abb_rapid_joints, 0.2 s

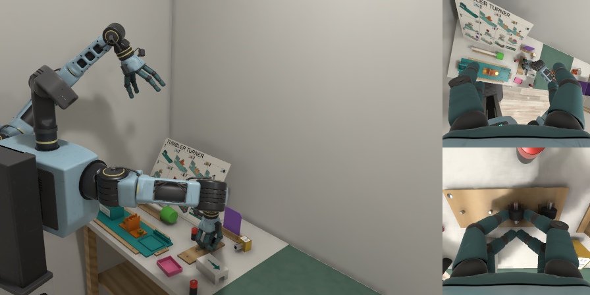R joints 93 70 -120 99 86 -63 49, 439 -374 807, 0 0 -100, 95 -32 0, 19, tips 19 -17 131, 19 18 131, -19 7 128, -19 -7 128. L joints 127 1 -62 55 -82 104 -24, 454 -69 1367, 35 -35 -87, -7 -93 35, 112, tips 19 66 131, 19 -66 131, -19 -66 131, -19 66 131. Torso joints 686. Base. Camera -724 -929 1697, 85 39 -35, 44 -90 7
T_ROB_R: MoveAbsJ [92.9,69.6,-119.6,99.3,86.3,-63.3,48.8], vmax, fine, tool0;
T_ROB_R: g_MoveTo 18.6;
T_ROB_R: Set_thumb [18.6,-17.1,130.9];
T_ROB_R: Set_index [18.6,17.7,130.9];
T_ROB_R: Set_middle [-18.6,7.3,127.6];
T_ROB_R: Set_ring [-18.6,-7.4,127.6];
T_ROB_L: MoveAbsJ [127.1,0.6,-61.6,54.9,-82.3,103.7,-24.3], vmax, fine, tool0;
T_ROB_L: g_MoveTo 111.7;
T_ROB_L: Set_thumb [18.6,66.1,131.0];
T_ROB_L: Set_index [18.6,-66.1,131.0];
T_ROB_L: Set_middle [-18.6,-66.1,131.0];
T_ROB_L: Set_ring [-18.6,66.1,131.0];
Set_torso [686.4];
Set_base [0.0,0.0,0.0];

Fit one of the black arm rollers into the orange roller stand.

T_ROB_R: g_MoveTo 3.3;
T_ROB_R: Set_thumb [18.6,-5.5,126.9];
T_ROB_R: Set_index [18.6,-0.2,123.9];
T_ROB_R: Set_middle [-18.6,0.9,124.5];
T_ROB_R: Set_ring [-18.6,-1.6,124.7];
Set_base [0.1,0.1,0.0];
